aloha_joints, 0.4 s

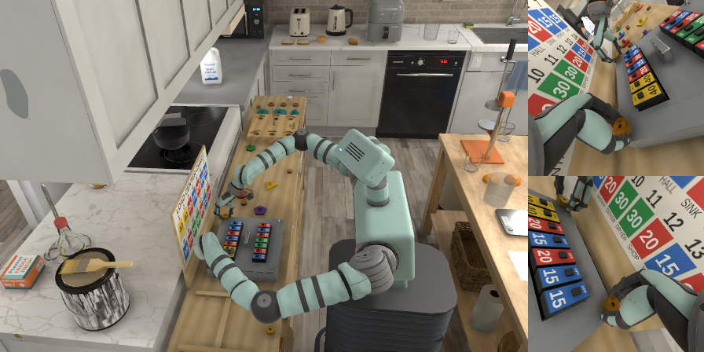R joints 89 63 -83 91 90 -50 42, 620 -187 912, 0 0 -100, 90 44 0, 21, tips 13 21 104, 20 55 105, 5 55 105. L joints 77 38 -53 72 105 -73 -1, 617 58 912, 0 0 -100, -44 90 0, 20, tips 12 -22 104, 18 -57 108, 5 -53 105. Torso joints 207. Base. Camera 231 1020 2012, 15 -80 -58, -99 -15 -4
[1.348, 0.668, -0.920, 1.264, 1.840, -1.274, -0.016, 0.24, 0.012, -0.022, 0.104, 0.018, -0.057, 0.108, 0.005, -0.053, 0.105, 1.553, 1.101, -1.447, 1.588, 1.566, -0.879, 0.741, 0.26, 0.013, 0.021, 0.104, 0.020, 0.055, 0.105, 0.005, 0.055, 0.105, 0.207, 0.000, 0.000, 0.000]

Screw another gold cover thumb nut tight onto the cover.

[1.370, 0.625, -0.920, 1.190, 1.847, -1.280, -0.046, 0.31, 0.013, -0.020, 0.104, 0.017, -0.060, 0.108, 0.005, -0.056, 0.105, 1.560, 1.062, -1.447, 1.555, 1.563, -0.887, 0.751, 0.33, 0.013, 0.018, 0.104, 0.020, 0.058, 0.105, 0.005, 0.057, 0.105, 0.207, 0.000, 0.000, 0.000]
